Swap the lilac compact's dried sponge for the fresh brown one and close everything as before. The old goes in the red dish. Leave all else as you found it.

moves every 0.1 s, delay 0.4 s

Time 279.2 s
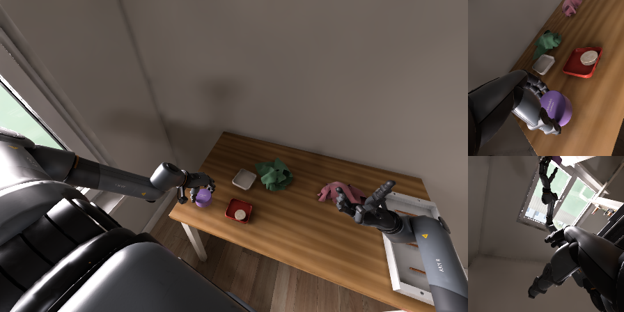C547 R582600313469407518405530495096t517489622i529605624m506605625r487540566e590611224 L466666351500600500421500438064t516501624i527420625m506422625r485426621e392557304

L500506500
L500504500
hold
hold
L500501500
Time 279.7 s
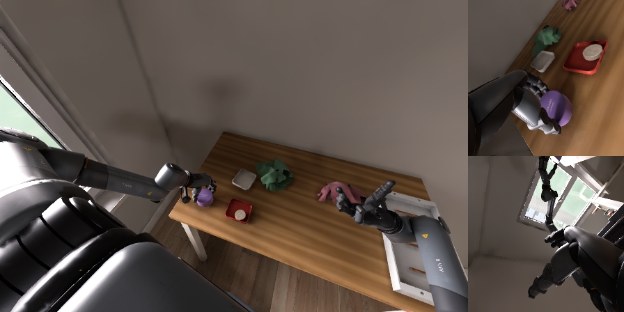C547 R582600313469407518405530495096t517489622i529605624m506605625r487540566e589611224 L467671353498600500422499438064t516501624i527420625m506422625r485426621e393562305

L500502500
Lt503478501
hold
hold
L499502499t501489501i499508499m500503499
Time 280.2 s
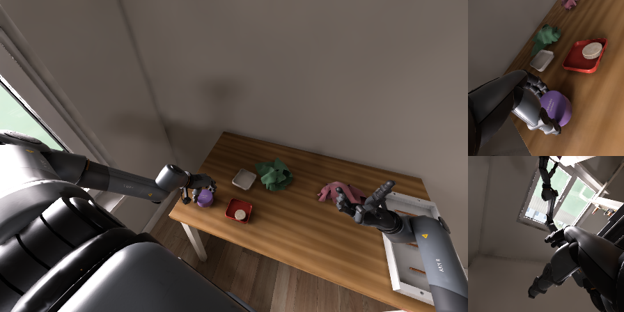C547 R582600313469407518405530495096t517489622i529605624m506605625r487540566e589611224 L467672354498600500421499438064t516501624i527420625m506422625r485426621e393562306

L499502499t499500500i500499500m500499500
Lt499501500i500499500r500499500
Lt500501500i500498500m500498500r500498500
Lt500501500i500498500m500498500r500497500
Lt500502500i500497500m500497500r500496500
Lt500507499i501487500m500487500r499487500
Lt501507498i502482500m500477500r498480500
